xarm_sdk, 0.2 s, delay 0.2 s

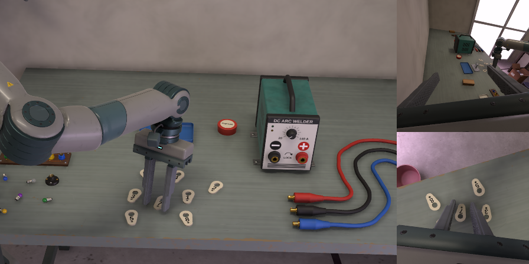R 361 -669 21, -24 -6 -97, -28 96 1, 38. L 508 -62 313, 32 -87 -37, -83 -45 34, 128. Camera -372 -1409 964, 62 53 -58, 66 -75 3
right.set_servo_cartesian([360.5, -668.9, 21.0, 179.5, -14.0, -163.9])
right.set_gripper_position(255)
left.set_servo_cartesian([507.8, -62.4, 313.4, 136.8, -59.9, -22.3])
left.set_gripper_position(850)

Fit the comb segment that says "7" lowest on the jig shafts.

right.set_servo_cartesian([360.7, -669.3, 15.9, 180.2, -14.2, -164.0])
right.set_gripper_position(246)
left.set_servo_cartesian([507.8, -62.2, 313.2, 136.7, -60.0, -22.3])
